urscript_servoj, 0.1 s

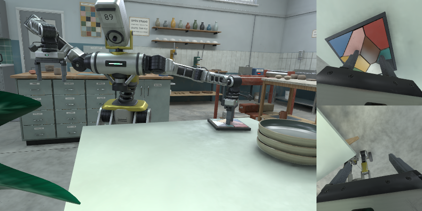R joints -16 131 32 125 -51 76 -132, 325 -240 240, 0 0 -100, 0 -100 0, 110. L joints 109 127 -108 96 -101 89 36, 141 627 36, 0 0 -100, 90 -43 0, 60. Torso joints 310. Base. Camera 1242 349 341, -97 -9 -21, -10 99 3
servoj([-0.2838, 2.2895, 0.5671, 2.1785, -0.8976, 1.3325, -2.3075]) # right
rq_move(0) # right
servoj([1.9025, 2.2122, -1.8829, 1.6786, -1.7696, 1.5489, 0.6269]) # left
rq_move(115) # left
set_torso([0.310])
set_base([0.000, 0.000, 0.0000])

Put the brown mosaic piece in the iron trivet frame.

servoj([1.8968, 2.2102, -1.8668, 1.6882, -1.7647, 1.5621, 0.6351]) # left
rq_move(103) # left
